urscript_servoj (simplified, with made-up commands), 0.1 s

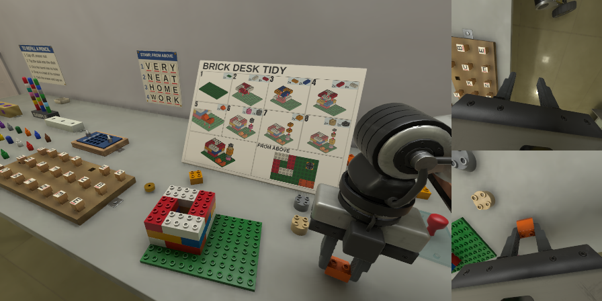R joints 98 53 -86 133 -80 94 106, 310 -169 35, 0 0 -100, -44 -90 0, 30. L joints 128 81 -103 112 -75 110 -86, 340 379 122, 0 0 -100, -87 50 0, 44. Torso joints 217. Base. Head 0 30. Camera 130 0 335, 87 0 -50, 0 -100 0
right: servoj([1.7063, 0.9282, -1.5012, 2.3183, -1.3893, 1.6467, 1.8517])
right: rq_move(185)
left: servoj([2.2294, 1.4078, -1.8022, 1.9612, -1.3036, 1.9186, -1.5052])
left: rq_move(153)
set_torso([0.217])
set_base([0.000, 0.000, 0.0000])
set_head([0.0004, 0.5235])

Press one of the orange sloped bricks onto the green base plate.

right: servoj([1.7784, 0.8447, -1.4510, 2.2699, -1.2869, 1.6893, 1.6570])
right: rq_move(255)
left: servoj([2.2301, 1.4065, -1.8017, 1.9601, -1.3026, 1.9197, -1.5048])
set_base([0.000, 0.000, -0.0003])
set_head([-0.0021, 0.5230])
